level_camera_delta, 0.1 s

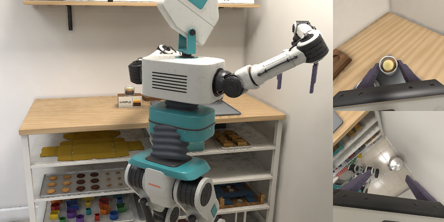R 570 326 1556, 0 100 0, 84 0 -55, 128. L 316 521 2219, 28 79 55, 89 0 -46, 71. Base. Camera 560, 0 27 96, 100 -1 0

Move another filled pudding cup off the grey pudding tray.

R500500500 L500500500500500500481 B500500500
